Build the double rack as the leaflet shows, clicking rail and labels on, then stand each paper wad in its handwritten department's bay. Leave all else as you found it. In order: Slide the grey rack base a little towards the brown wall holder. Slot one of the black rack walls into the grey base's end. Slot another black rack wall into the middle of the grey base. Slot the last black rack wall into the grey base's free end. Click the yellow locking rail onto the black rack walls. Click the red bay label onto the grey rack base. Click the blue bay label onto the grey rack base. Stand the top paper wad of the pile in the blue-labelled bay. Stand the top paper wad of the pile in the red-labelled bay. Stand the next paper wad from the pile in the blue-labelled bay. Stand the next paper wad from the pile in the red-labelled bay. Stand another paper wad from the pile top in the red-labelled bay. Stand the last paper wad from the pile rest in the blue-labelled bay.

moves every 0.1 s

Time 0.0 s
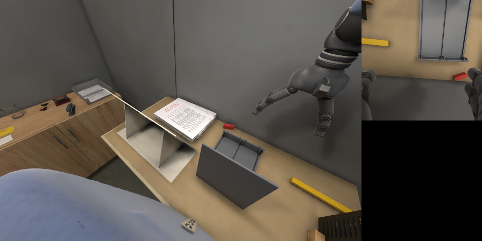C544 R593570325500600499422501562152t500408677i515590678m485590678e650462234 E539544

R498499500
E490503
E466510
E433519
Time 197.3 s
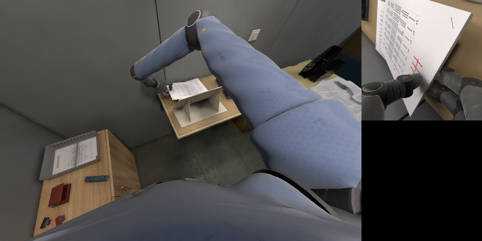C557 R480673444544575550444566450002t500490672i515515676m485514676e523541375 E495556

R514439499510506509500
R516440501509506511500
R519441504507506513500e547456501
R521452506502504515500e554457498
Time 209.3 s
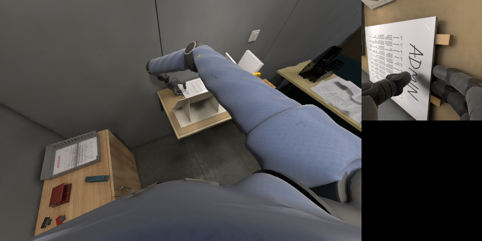C557 R507690461559577526430564469036t500470677i515528678m485529678e521567373 E495556

R516499505
R511499503
R509498503e499503499
R510499504501496500500
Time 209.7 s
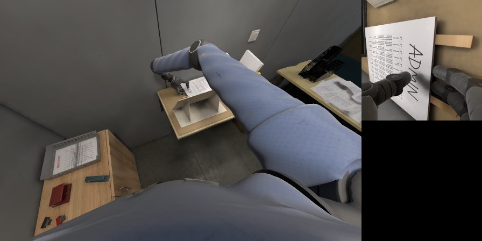C557 R513690463559577526430564469036t500470677i515528678m485528678e525565375 E495556

R509499504501491500500
R510499504500486500500e529490507
R509498504500481500500t500501500i500499500m500498500e538491509
R508498503500482500500t500505500i500495500m500494500e538493507
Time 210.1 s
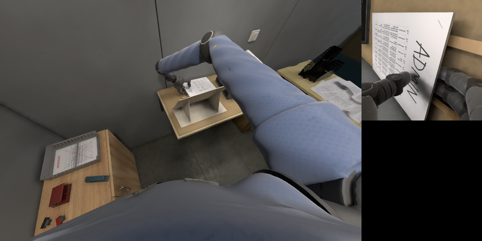C557 R517690466552576538438565455035t500470677i515528678m485528679e539558378 E495556

R505498501500486500500i500494500e531499504
R502498501500492500500t500505500i500494500m500494500e521503501
Rt500505500i500494500m500494500
R498499499501499500500t500505500i500499500m500494500
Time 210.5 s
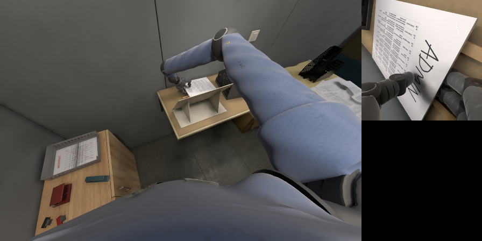C557 R518691467547577544444564447023t500476677i515523679m485521679e547558379 E495556

Rt500505500m500494500
Rt500505500m500494500
Rt500505500i500501499m500499499
Rt500505500
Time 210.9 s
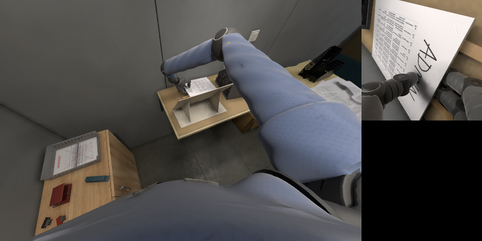C557 R518691467547576545445565447015t500482677i515523679m485517679e548558379 E495556

Rt500501500i500499500m500497499
Rt500513494i500488496m500485495
R499498498t500524487i500478492m500475490
Rt500532481i500472488m500469485
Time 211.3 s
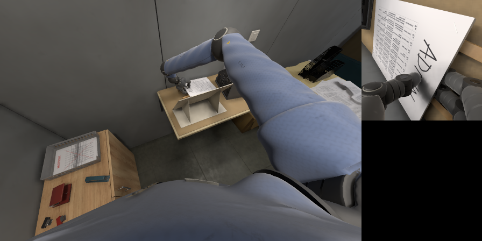C557 R519691467547576545445565448007t500487675i515518677m485515678e548558379 E495556

R499490499i500476490
R498477499m500471485
R497461498501501502500t500528484
R498448497503502504500t500526486
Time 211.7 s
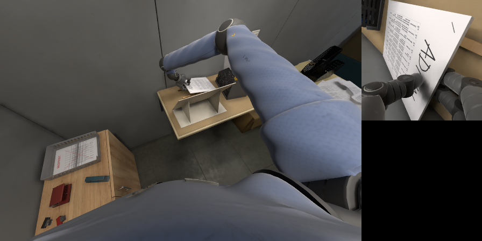C557 R518679467546575547444566450001t500491673i515516676m485513678e550552379 E495556

R500441498505503506500t500524486m500471485e522461501
R501438498508504507500e522459499
R502438499508505508500e529462496
R503438500506505511500m500474487e534464495
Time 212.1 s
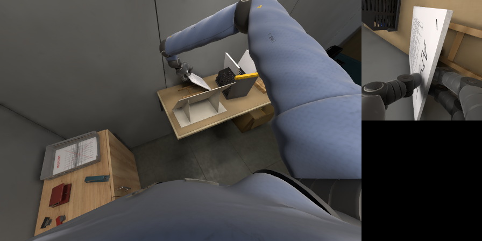C557 R519652467540575553434564461000t500490674i515512675m485511677e562532379 E495556

R507440503501504516500t500526485i500483492e543457491
R510448505495502521500e552453485
R512449505490501525500e562462482
R510448503488500527500e565474480
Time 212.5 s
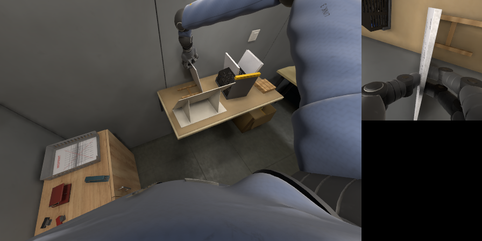C557 R522630468516588544416535459000t500489674i515512675m485510676e585512373 E495556

R507445502489500527500e561485480
R504441499490500525500e552491481
R507437497492500519500e541490482
R515437495496500510500e529485483
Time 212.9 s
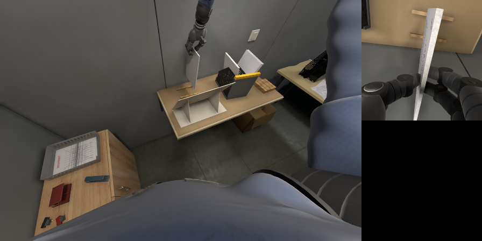C557 R524605467487594532410502457000t500489674i515512675m485510676e607504363 E495556

R522439493498501504500e522480483
R525440492499502502500e518478483
R526442493499502501500e515478483
R529442493499503501500e513478483
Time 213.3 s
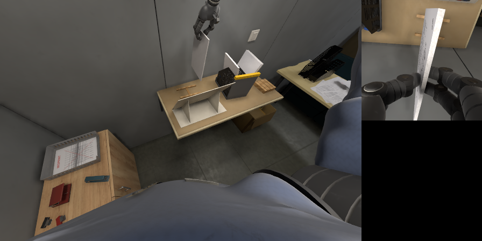C557 R536580465485594531408499460000t500489674i515512675m485510676e618493355 E495556

R532446493499503501500e514480482
R539451491499502501500e518484481
R546459489500502501500t500528483i500484493m500477488e523489480
R553468488500503501500e528494478
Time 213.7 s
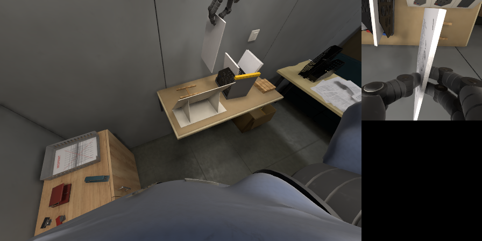C557 R555560461484594532407497464000t500489674i515513675m485510676e628485344 E495556

R556477487499503500500e529499479
R558481486499502500500e529501478
R558483486499502500500e529503477
R557483486500502501500e527504479
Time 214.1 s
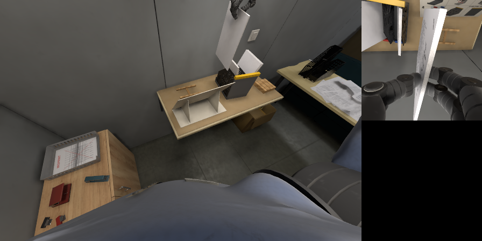C557 R581553456484594531406495467000t500489674i515513675m485510676e642485333 E495556

R557483486500502501500e525504479
R558484486499503500500e522504480
R555490486499503500500e521506482
R550503488499503500500e521511484
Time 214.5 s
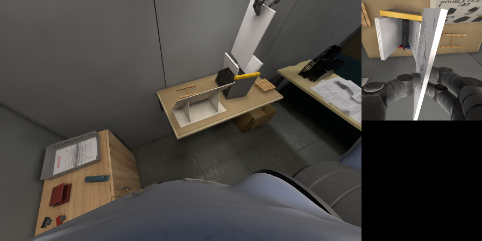C556 R606549450483594531405493470000t500489674i515513675m485510676e653487323 E495556

R539517490500503500500e520517488
R524531494500502500500e517522494
R511534496500502500500e512521500
R502524498e507515501
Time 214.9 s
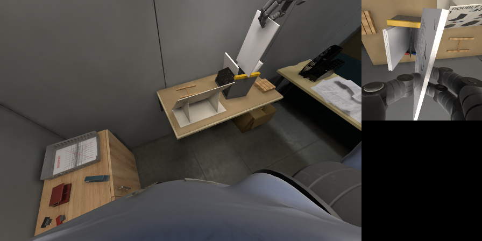C556 R616563449484594531404492474000t500489674i515513675m485510676e661494318 E495556

R498510498500501500500e503508502
Re501505502
R498497497
hold
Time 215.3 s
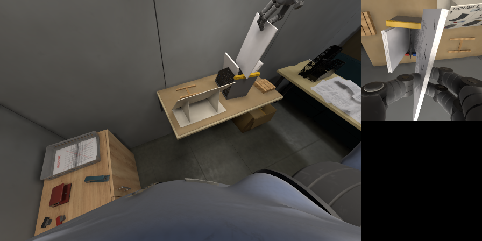C556 R616565449484594531404492474000t500489674i515513675m485510676e662496318 E495556

hold
R496498511500499500500
R492498526500498499500
R489499542500497498500e465493536
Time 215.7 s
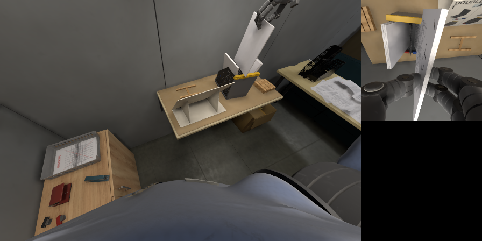C556 R614565457484594531404493472000t500489674i515513675m485510676e657495324 E495556

R487500550501496498500e457494543
R489503544501497498500e460500539
R493510534501498499500e469507532
R499526517501499499500
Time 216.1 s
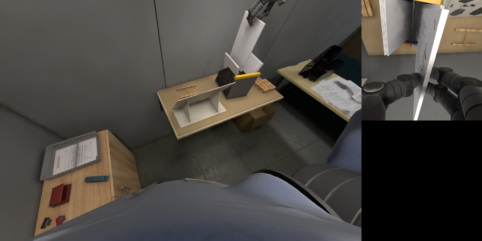C557 R611570475484594529406494468000t500489674i515513675m485510676e642493338 E495556

R504543503
R507553496
R507556495e514532502
R505558496501500500500e511531503
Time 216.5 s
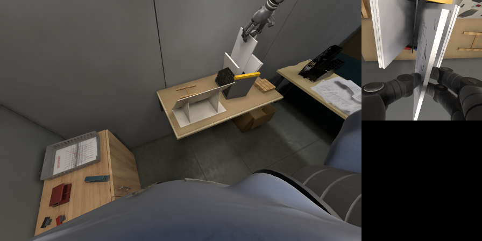C557 R613594475485594530406495468000t500489674i515513675m485510676e645504341 E495556

R503557496e509531504
R502548496i500484494e507528504
R502540496e505524504
R501533495e503521504
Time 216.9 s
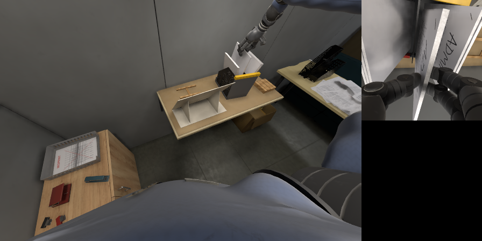C557 R615616474485594530406495467000t500489674i515513676m485510676e649515341 E495556

R500530494e502520504
R499528494e501518504
R499525496t500522488i500488495m500482492
R495516496501500498500t500508497i500496499m500494498
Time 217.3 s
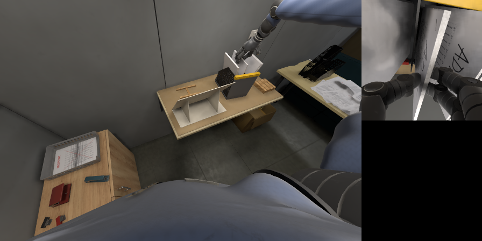C557 R615628474485594530406495467000t500490674i515513676m485510677e651521342 E495556

R490505495501500497500t500499500i500501500m500501500
R492504496501500497500t500497500i500502500m500502500
Rt500498500
hold
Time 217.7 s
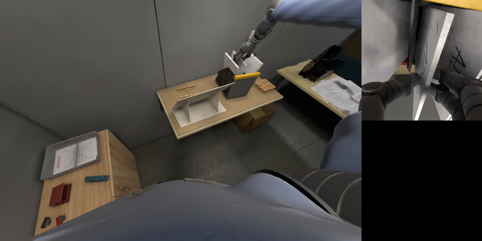C557 R613630473488594531406499467005t500487674i515516676m485513677e651522342 E495556

hold
hold
hold
R498497497
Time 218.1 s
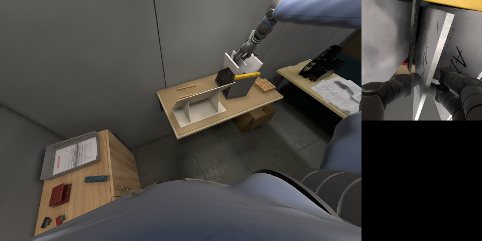C557 R613630473488594531406499467005t500486674i515516676m485513677e651522342 E495556

R498497497
hold
hold
R494491498
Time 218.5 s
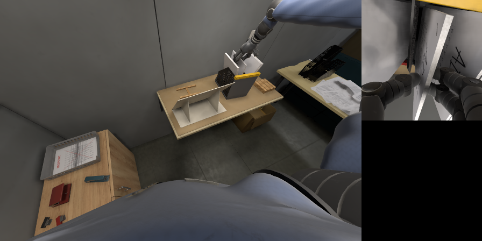C557 R612629472488594531406499467005t500486675i515516676m485513677e651522342 E495556

R490484497t500496500i500504500m500504500
R489477496t500490501i500508501m500509500
R492473495t500490502i500508502m500509501
R498470492499500500500i500504502m500507501e498488498
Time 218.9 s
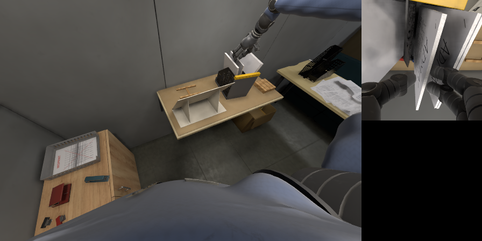C557 R609619471488594532406499467022t500478676i515523677m485520677e651518340 E495556

R506470487i500501501m500504501e504488492
R516477474t500498500e518494480
R524485461t500499500e529499469
R529488454e533501463
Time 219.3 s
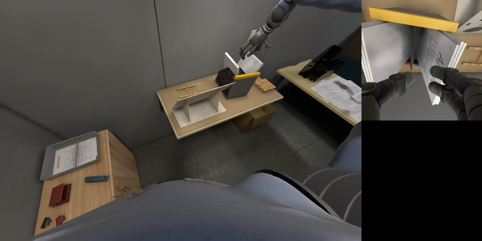C557 R618611458488594531406499467025t500475676i515523678m485523678e660513330 E495556

R529488454
R525488458
R521491463
R514493474
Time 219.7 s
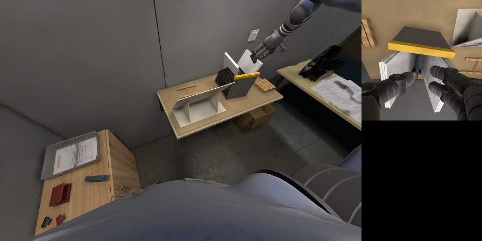C556 R628607442488594532406499467025t500475676i515523678m485523678e673516313 E495556

R507495485
R502497493
hold
hold
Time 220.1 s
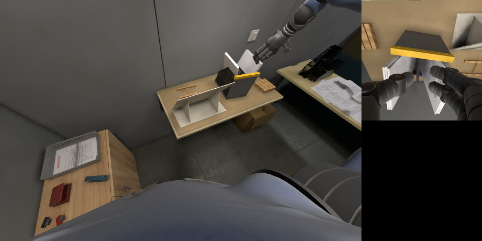C556 R630606439488594531406499467025t500475676i515523678m485523678e676517310 E495556

hold
hold
hold
R500498499
R500499499
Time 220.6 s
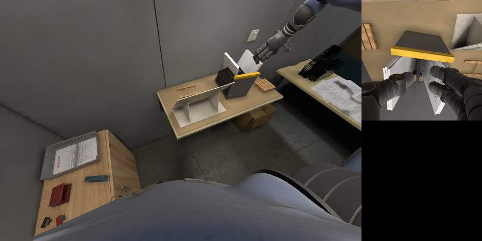C556 R630606439488594531406499467025t500475676i515523678m485523678e676517310 E495556

R499499499
hold
hold
hold
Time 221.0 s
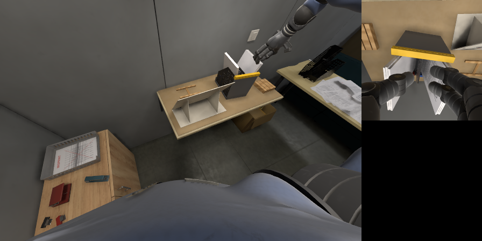C556 R630607439488594531406498467025t500475676i515523678m485523678e676517310 E495556

hold
hold
hold
hold
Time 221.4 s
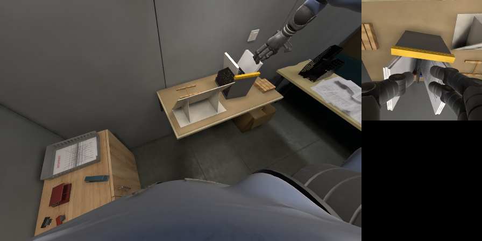C556 R630607439488594531406499467025t500475676i515523678m485523678e676517310 E495556

done
